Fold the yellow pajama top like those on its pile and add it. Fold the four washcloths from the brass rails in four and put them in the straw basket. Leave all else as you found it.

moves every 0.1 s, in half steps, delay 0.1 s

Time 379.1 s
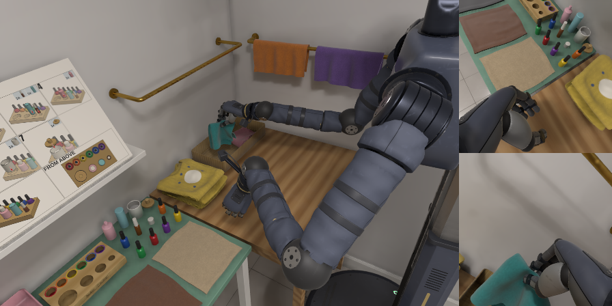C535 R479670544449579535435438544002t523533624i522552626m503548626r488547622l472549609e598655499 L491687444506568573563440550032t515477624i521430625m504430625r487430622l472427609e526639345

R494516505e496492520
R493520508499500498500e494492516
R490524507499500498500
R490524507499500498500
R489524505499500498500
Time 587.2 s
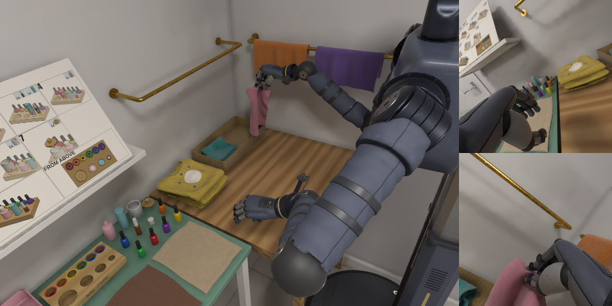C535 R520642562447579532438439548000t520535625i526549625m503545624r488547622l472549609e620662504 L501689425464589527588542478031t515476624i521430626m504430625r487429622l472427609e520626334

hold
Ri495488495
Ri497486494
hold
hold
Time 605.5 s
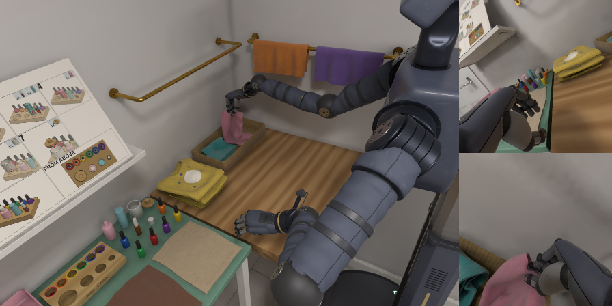C535 R489683586478597508424478561000t521536625i525550626m503544624r488547622l472549609e584651523 L501704425464589527588542478031t515476624i521430626m504430625r487429622l472427609e520641334

R500498500
R502492499
R505486497
R506480495
R507474492501502502500
R511468490
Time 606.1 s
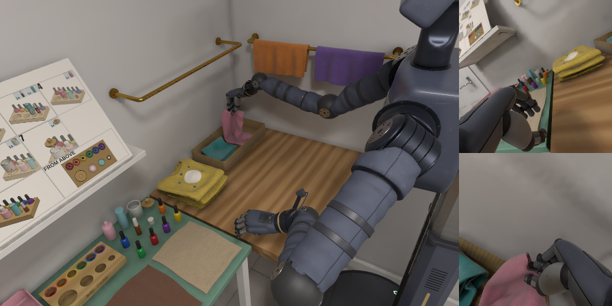C535 R489680585478597508424478561000t521536625i525550626m503544624r488547622l472549609e584651523 L500704425464589527588542478031t515476624i521430626m504430625r487429622l472427609e520641334

R514466487
R514466487
R514468487503502501500
R515470486
R516472483501500502500
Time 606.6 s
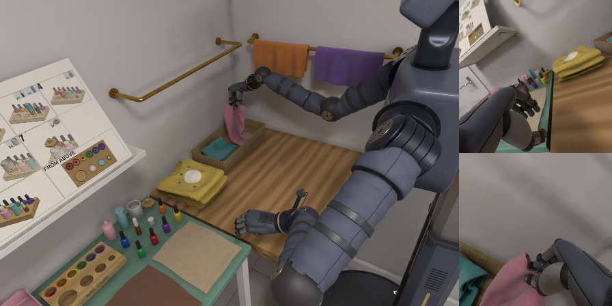C535 R493672582477597510426476562000t521536625i525550626m503544624r488547622l472549609e587654522 L501704425464589527588542478031t515476624i521430626m504430625r487429622l472427609e520641334

R519474484502500504500
R520474482504502503500
R524476480504502503500
R523476478502500504500
R524480480502500504500
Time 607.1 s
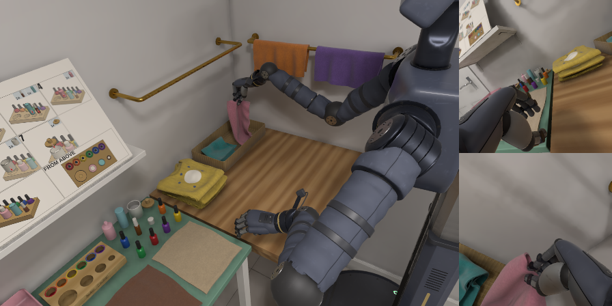C535 R498665577474596513427472563000t521536625i525550626m503544624r488547622l472549609e591659520 L501704425464589527588542478031t515476624i521430626m504430625r487429622l472427609e520641334

R520482482504500503500
R515488484
R512492488501500502500
hold
hold
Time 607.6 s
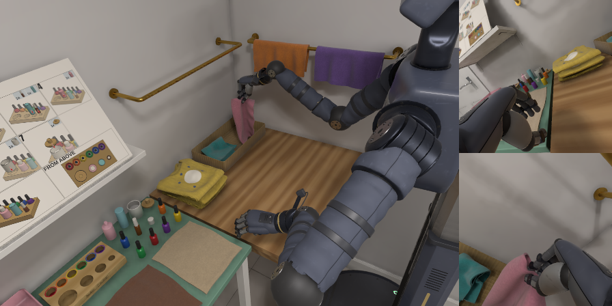C535 R502661573472595515428469562000t521536625i525550626m503544624r488547622l472549609e595662518 L501704425464589527588542478031t515476624i521430626m504430625r487429622l472427609e520641334

hold
hold
hold
R500494500 L500496500
R500484500e496486497 L500484500e500486500
